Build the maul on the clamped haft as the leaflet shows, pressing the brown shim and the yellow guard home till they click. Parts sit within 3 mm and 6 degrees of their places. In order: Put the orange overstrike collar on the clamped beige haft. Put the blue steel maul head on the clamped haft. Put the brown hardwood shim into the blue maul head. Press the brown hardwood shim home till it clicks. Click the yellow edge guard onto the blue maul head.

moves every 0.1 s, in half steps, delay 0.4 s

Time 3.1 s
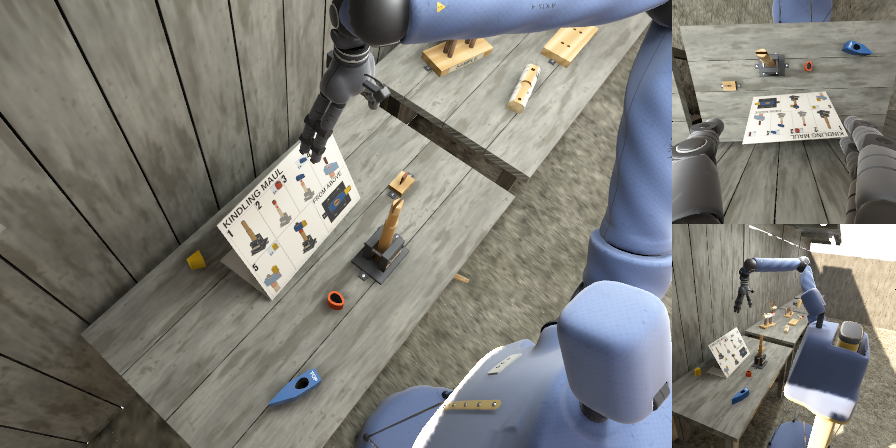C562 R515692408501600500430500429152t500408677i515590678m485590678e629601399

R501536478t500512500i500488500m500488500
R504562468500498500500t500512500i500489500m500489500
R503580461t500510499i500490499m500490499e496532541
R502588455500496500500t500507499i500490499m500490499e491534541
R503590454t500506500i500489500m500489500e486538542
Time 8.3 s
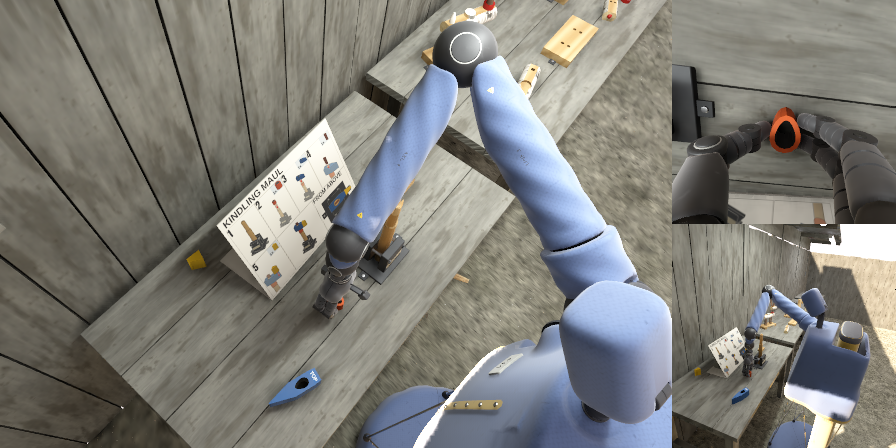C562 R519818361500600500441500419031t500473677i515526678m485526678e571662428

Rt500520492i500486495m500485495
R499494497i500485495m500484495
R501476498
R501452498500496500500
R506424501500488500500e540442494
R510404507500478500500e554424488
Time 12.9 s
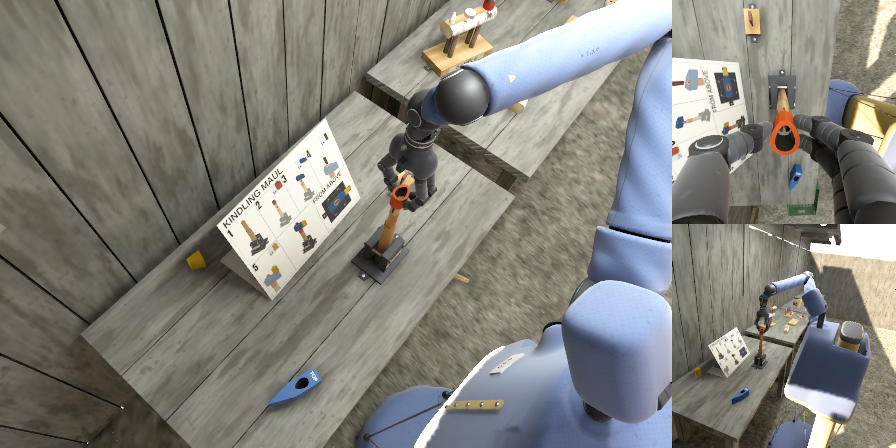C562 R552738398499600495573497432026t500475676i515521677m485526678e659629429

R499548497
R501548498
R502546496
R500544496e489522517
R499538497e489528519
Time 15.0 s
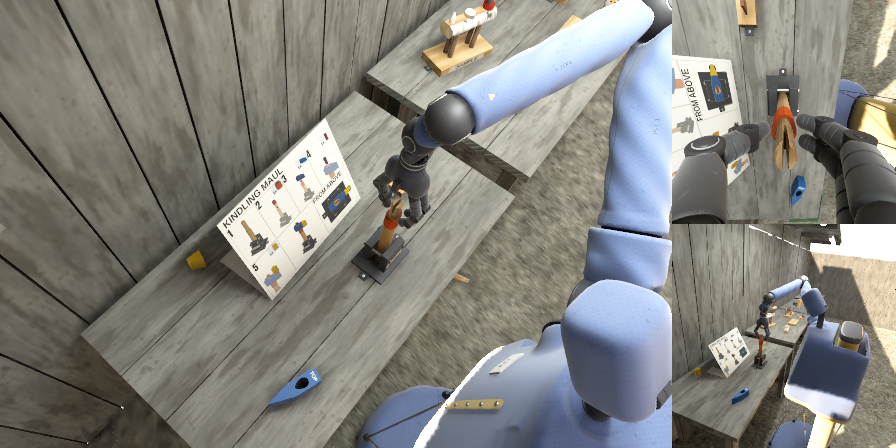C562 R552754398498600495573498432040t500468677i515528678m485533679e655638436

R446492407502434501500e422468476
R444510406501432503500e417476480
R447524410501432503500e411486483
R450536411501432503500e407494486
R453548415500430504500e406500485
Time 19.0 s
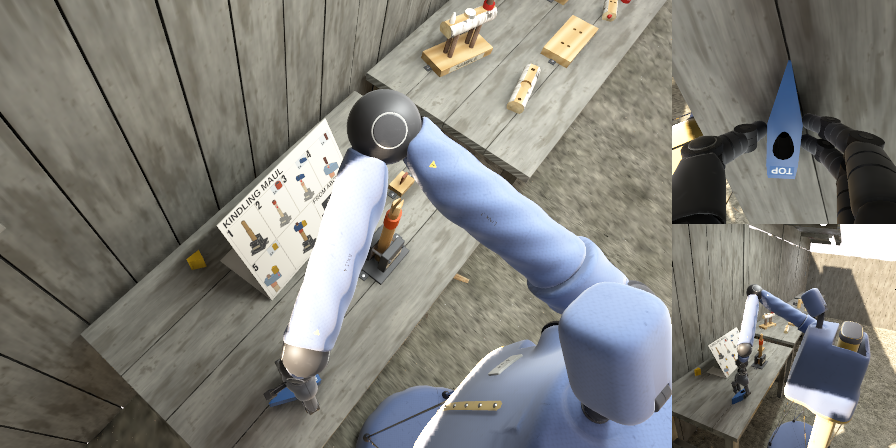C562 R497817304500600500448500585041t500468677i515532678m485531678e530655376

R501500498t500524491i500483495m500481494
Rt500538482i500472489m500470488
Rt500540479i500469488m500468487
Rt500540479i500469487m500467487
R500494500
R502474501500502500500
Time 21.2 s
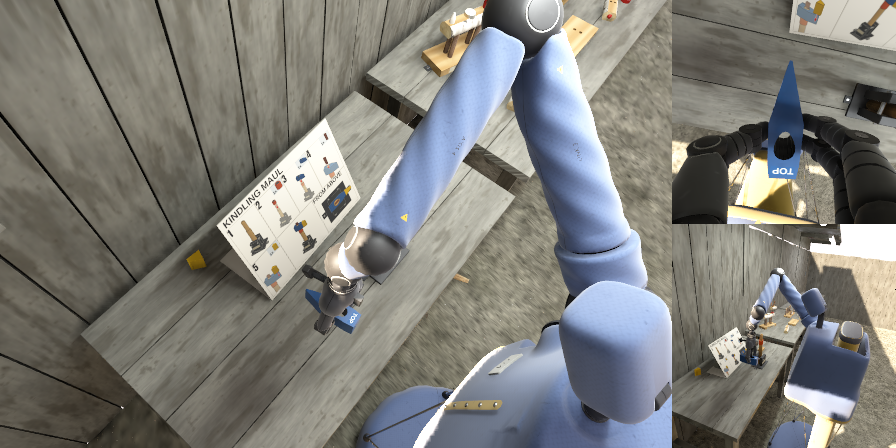C562 R517765338499600500558500581031t500474676i515527677m485527678e581626408

R535408560501560498500e605480512
R540410565500560500500e606486510
R542418569500562500500e603490511
R547434578501564498500e597500514
R550454584501564498500e591512517
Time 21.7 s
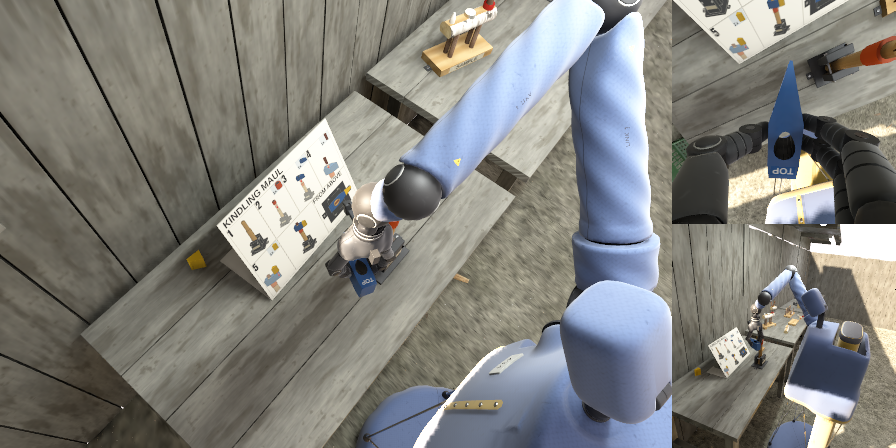C562 R528742355500600500594500534031t500474676i515527677m485527678e611619416

R553476590501564498500e587524524
R555494591501562498500e581530526
R552510588501556498500e572536528
R547518578503546499500e561538526
R535520558503532499500e541532520
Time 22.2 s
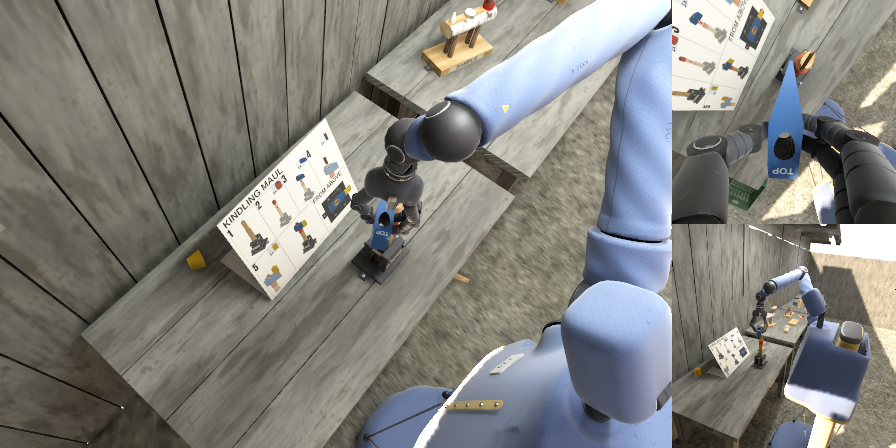C562 R540727377499600499597501475031t500474676i515527677m485527678e639619421

R522516535503520499500e523522512
R510504515e509510505
Re501504503
R499492497
hold
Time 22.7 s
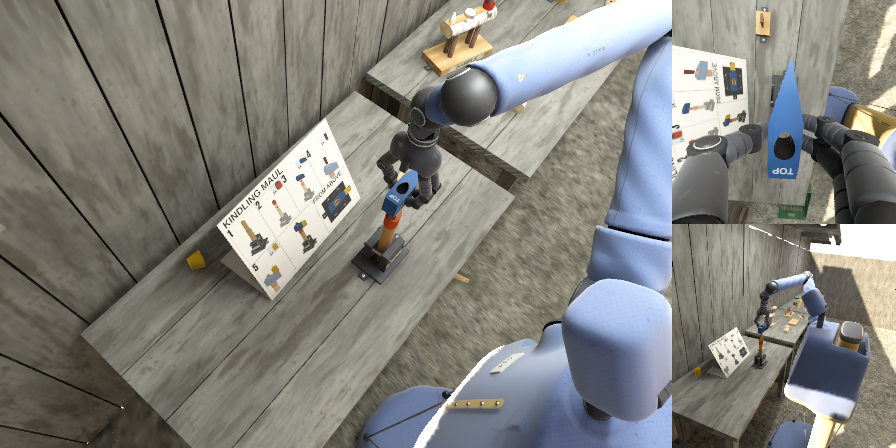C562 R552733398499600499578500438031t500474676i515527677m485527678e657629428

R501494498501500498500
R499504497500500496500
R497514496500500496500
R497518496500500496500
R499514497
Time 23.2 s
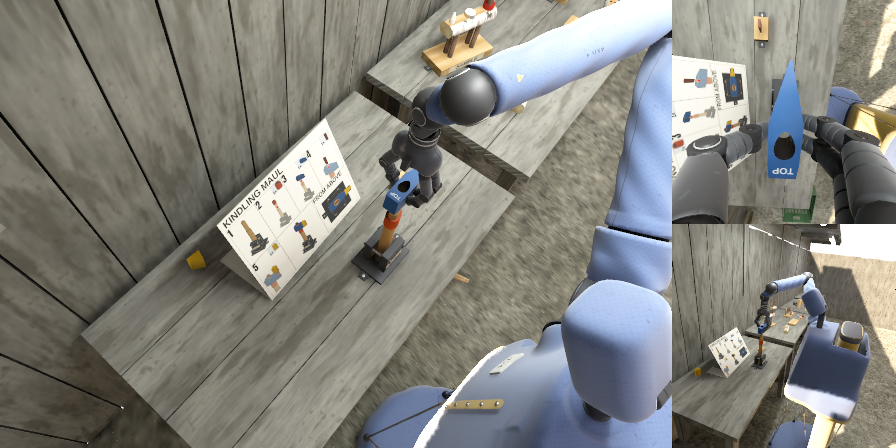C562 R553734399499600500577500436031t500474676i515527677m485527678e659630429

R499518497e496514511
R502524496e498516512
R502532496e494520515
R499536497e493522517
R499536497e491522516
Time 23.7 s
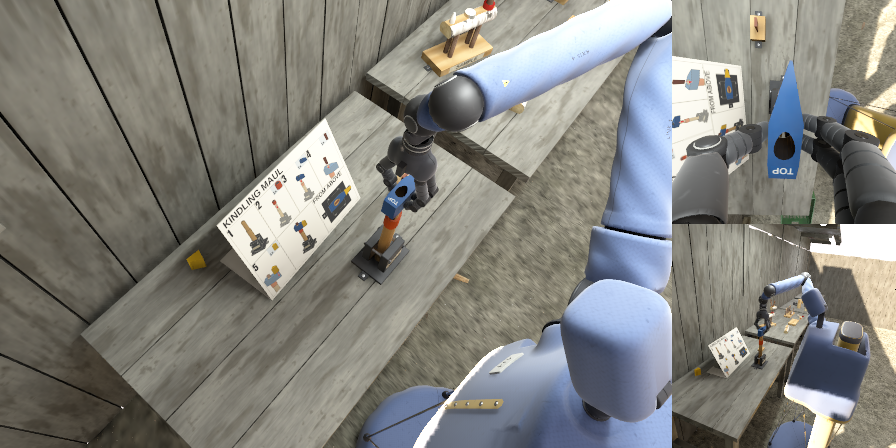C562 R553740399503600500577498436031t500474676i515527677m485527678e654631431

R499526497e495518513
R502510496t500539481i500468487m500466486e501510507
Re505504503
R500494496
R499494497
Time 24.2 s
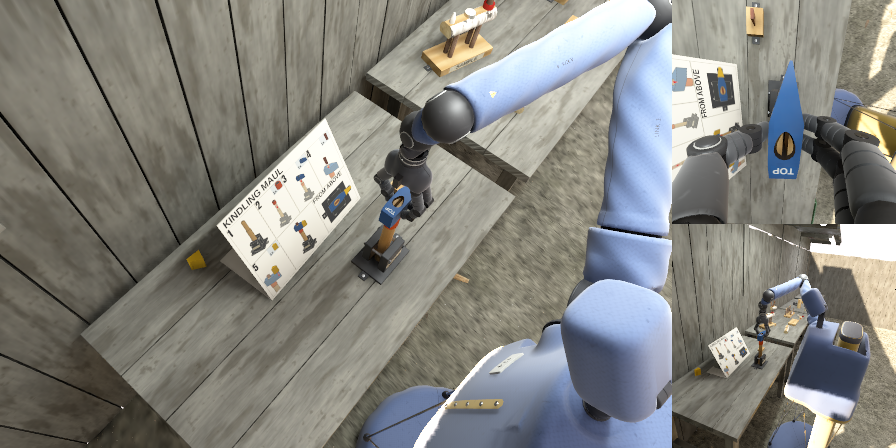C562 R553751399503600500577498436031t500474676i515527677m485527678e651636435

R499500497t500530487i500475491m500474490
R499498497t500511497i500491498m500491498
Rt500499500i500501500m500501500
Rt500498500i500502500m500502500
R499494497t500497500i500503500m500502500
R499476497t500496500i500503500m500503500e513490493
R501452498t500494500i500505500m500505500e521482486
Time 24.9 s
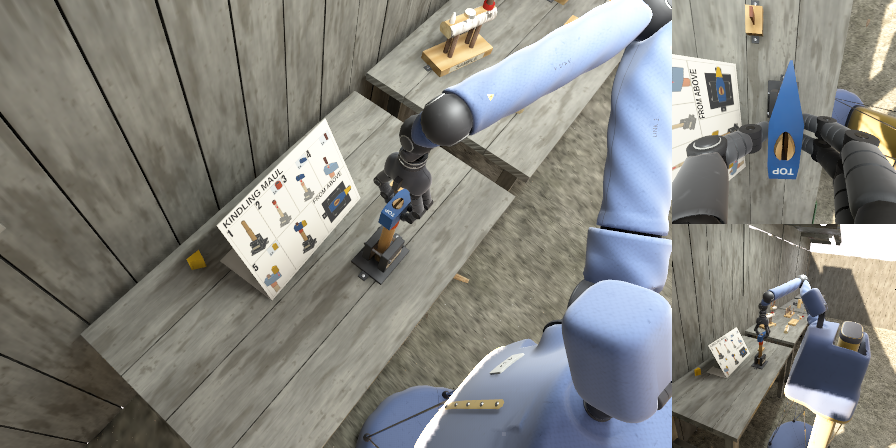C562 R553753399502600500577498436032t500473676i515528678m485528678e651637435

R503428511e533478481
R504416530i500502500m500502500e539476478
R507428558500500500500e542482482
R510452585t500499501e540476476
R514478601500500500500e534486484
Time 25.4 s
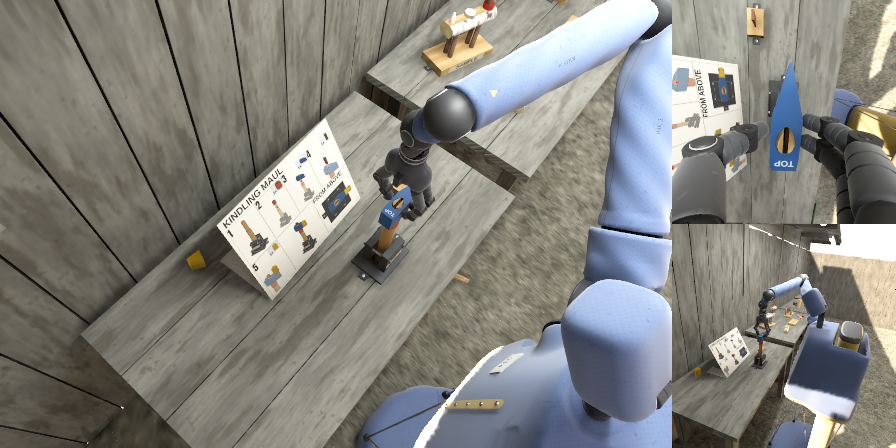C562 R553748399502600500577498436043t500468676i515533678m485533678e652635433

R515496602e526508503
R519522599e522528519
R520546593e518538526
R522564580504500500500e516544529
R524576568e518554535
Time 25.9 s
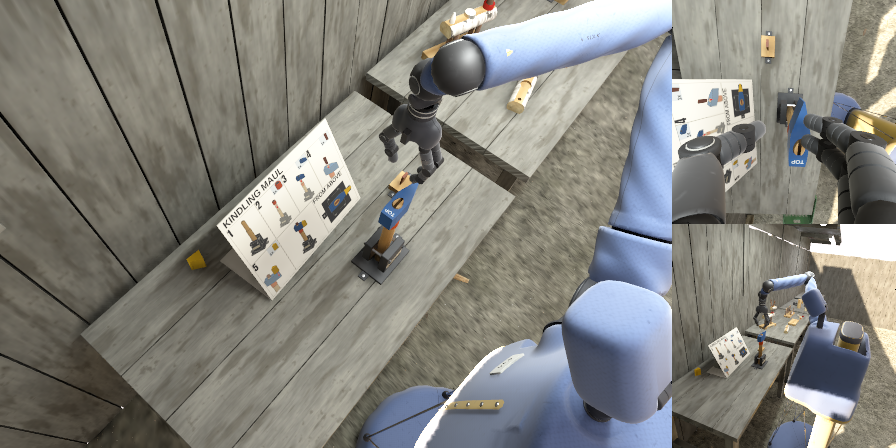C562 R555732417502600499577498436048t500464677i515535678m485535678e663629428

R526588557e521570541
R526594548504500502500e520570538
R527596542e520562531
R528596536e516558529
R526600532e514560528
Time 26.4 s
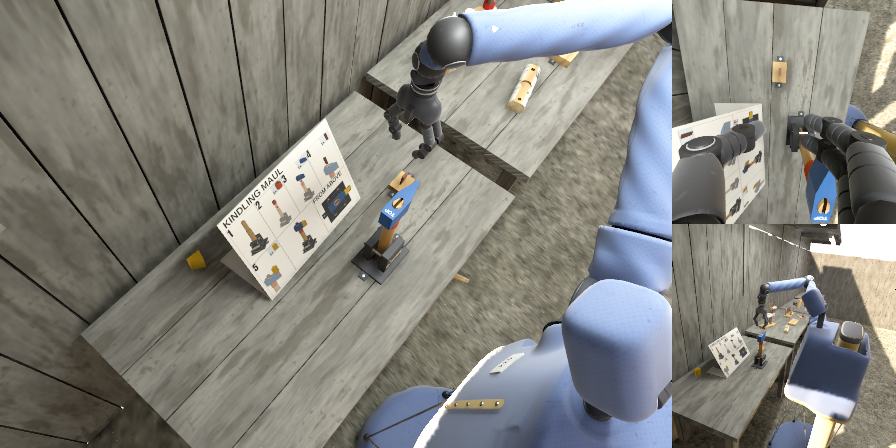C562 R561745442501600499577498436048t500464677i515535678m485535678e668639434

R524600531e511558526
R520600527e507558524
R517592518e508554523
R510572510e506556522
R505548503e512556520
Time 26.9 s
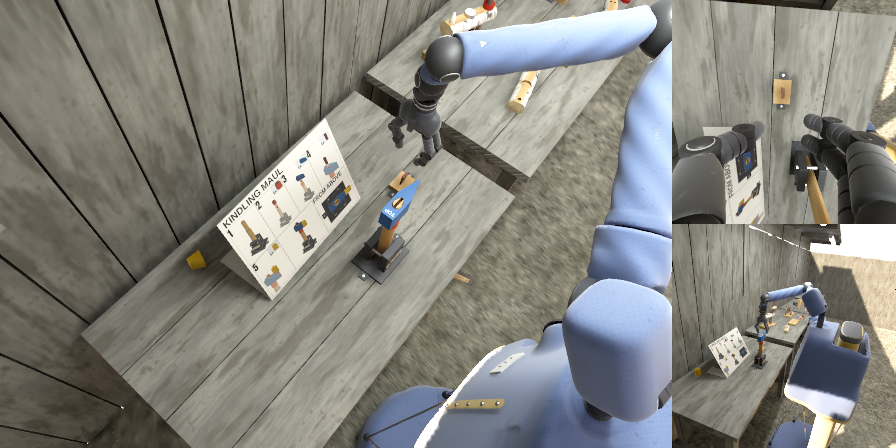C562 R568772454501600500577499436048t500464677i515535678m485535678e671654442

R503522499
hold
hold
hold
R499498497
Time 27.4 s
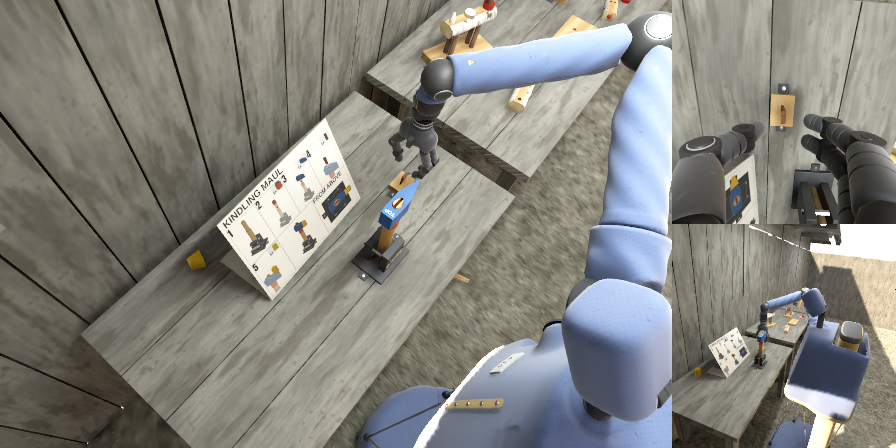C562 R571794459501600500577500436048t500464677i515535678m485535678e672669448

R499506497t500509500i500492500m500491500e506520506
R496522498501500503500t500513500i500488500m500487500e508540511
R498536499t500513500i500488500m500487500e508556515
R500542500t500513500i500488500m500487500e507564517
R499542497t500506500i500488500m500494500e500550513
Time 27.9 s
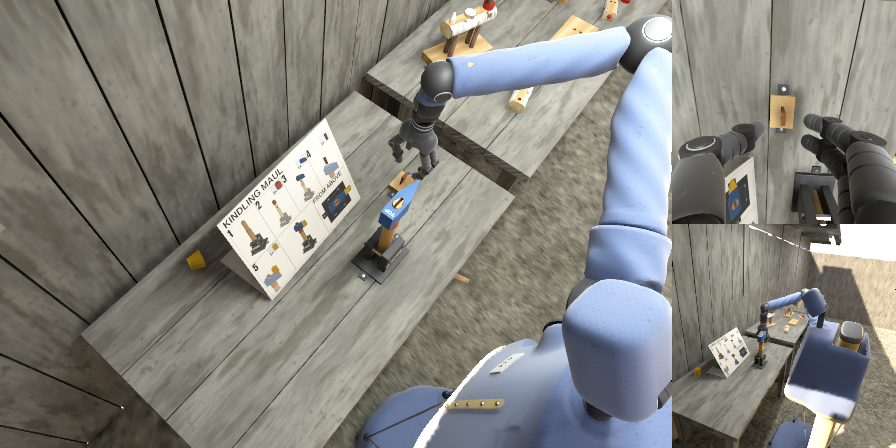C562 R571795459500600500577500436048t500464677i515535678m485535678e673670448

R499536497t500506500i500495500m500494500e495532509
R499522497t500502499m500499499
Rt500508497i500496498m500493498
Rt500502500i500497500m500497500
Rt500506497i500494498m500495498
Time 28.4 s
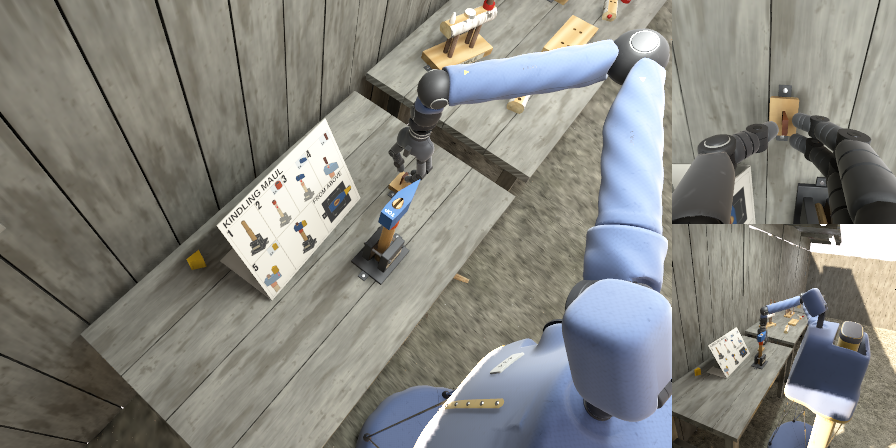C562 R571805460500600500577500436013t500482677i515518678m485518679e673682452

Rt500513494i500490496m500490496
Rt500515493i500489495m500489495
Rt500512495i500491497m500491497
hold
Rt500511496
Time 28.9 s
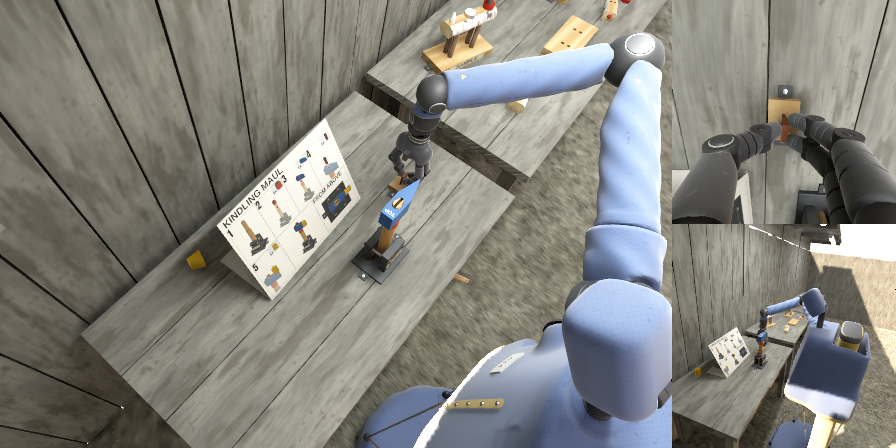C562 R571808460499600501577501436004t500487676i515514678m485513678e673684452

Rt500510496i500492497m500492497
Rt500508496i500493497m500493497
Rt500506497i500495498m500495498
Rt500505498i500496498m500496498
Rt500505498
Rt500506498
R499486497t500507497i500495498m500494498
R499466497t500508497i500494498
R498440495
R498414487
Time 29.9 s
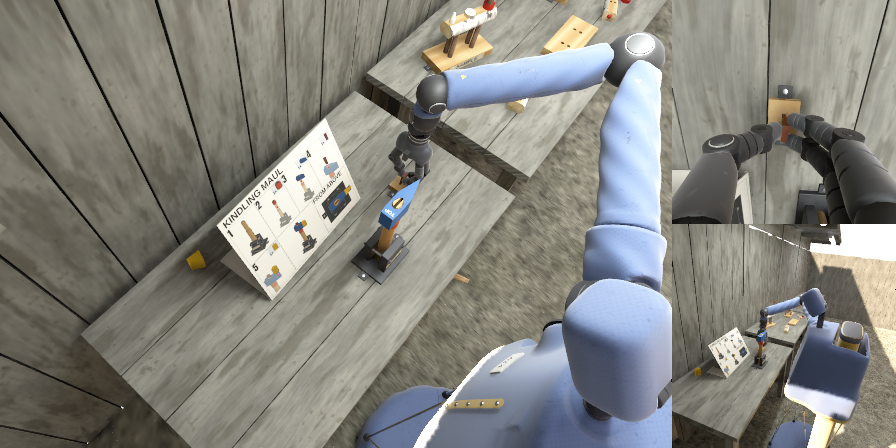C562 R571808460499600501577501436003t500488676i515513677m485513677e673684452

R493398480e505458487
R489396474499500497500t500507497e496452486
R485396465497500496500t500506498i500494498m500495498e489452487
R484398459i500495498e489456487
R483398456t500505498e487454486
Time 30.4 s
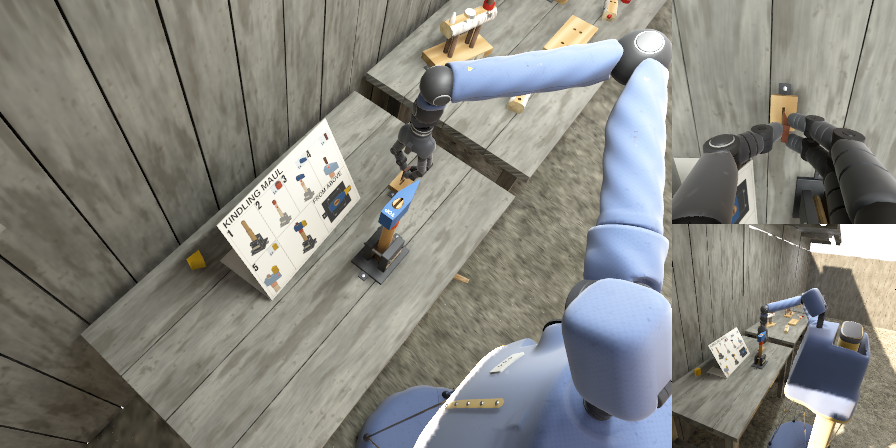C562 R570797459499600501577502436002t500488675i515513677m485513677e676680451

R484400455497500496500m500496499e483454486
R482400454t500504498i500496499e481452485
R481402451e481446481
R479402450499500497500i500497499m500497499e479436475
R482402449497500496500t500503499e479428468
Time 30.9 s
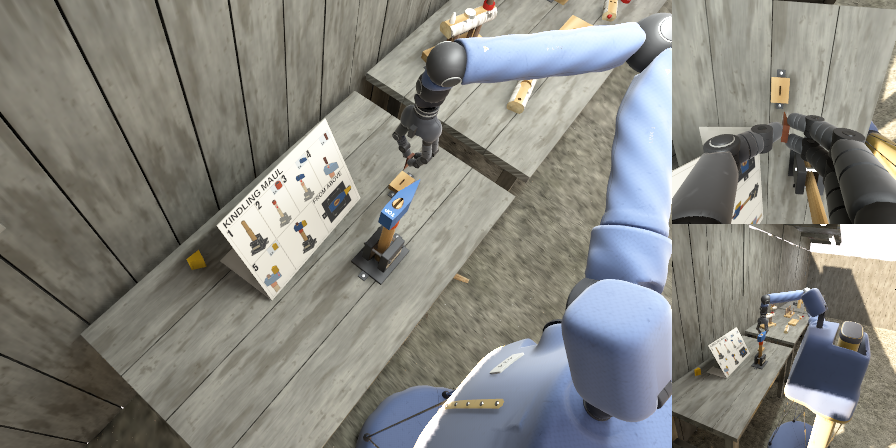C562 R567770450500600500577500436002t500488676i515513677m485513677e675666447

R481406447e482426463
R481410442e483428461
R480418437m500498499e483416448
R478424427498500499500e481400430
R476438414t500503499i500498499e477420442
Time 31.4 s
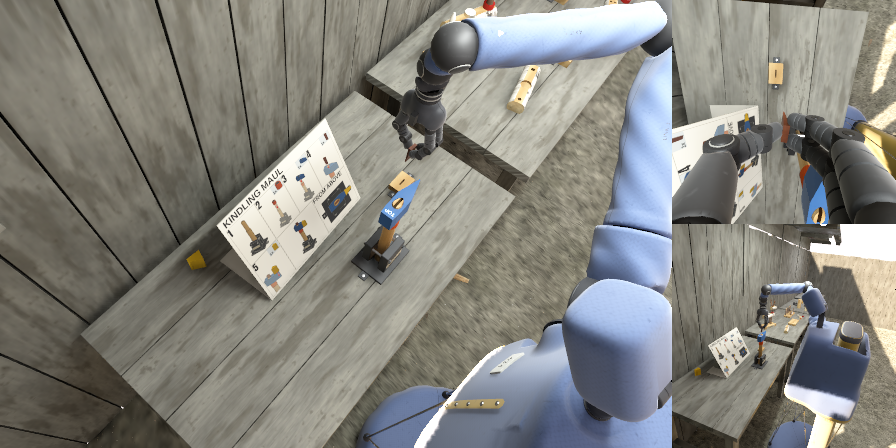C562 R562744437502600499577498436003t500488676i515514678m485513678e670649440

R475456404496500498500e473454467
R473480403496500498500i500497499e469478486
R475506409t500504499m500497499e467492498
R480524423i500496499
R487532452
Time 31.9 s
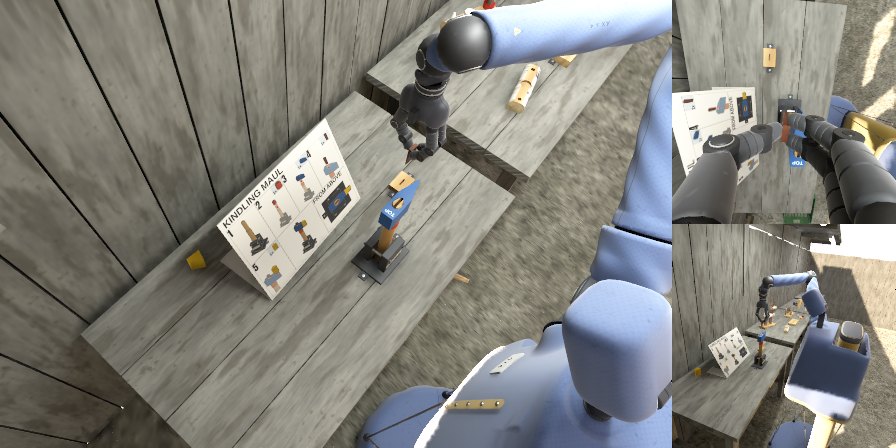C562 R557723419503600499577497436003t500487676i515514678m485513678e664625425

R496530477t500503499i500497499
Rt500502499i500498499m500498499
R500502496t500501499
Rm500499500
hold
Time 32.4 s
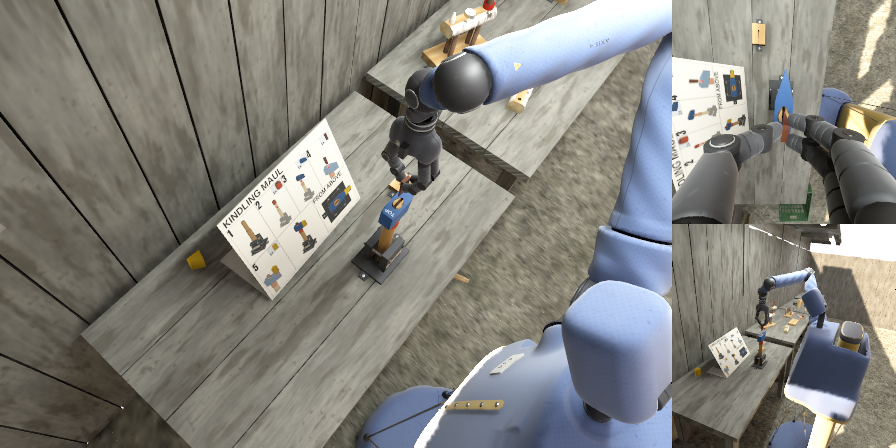C562 R552725398505600498577495436003t500488676i515514678m485513678e656621423

Rt500504499i500497499m500498499
R501500498500498500500m500497499
R501510498500492500500
R501522498502486501500t500503499
R501524498502488501500t500502499i500498499m500498499
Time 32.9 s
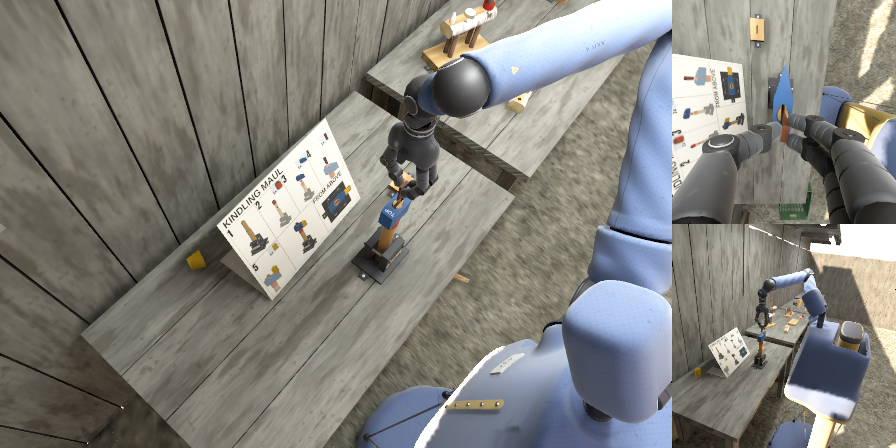C562 R551727398504600497577495436004t500487676i515514678m485513678e655623424

R501520498501494503500
R500522496e502512508
R500526496500498500500m500499500
R500528496
R499528497
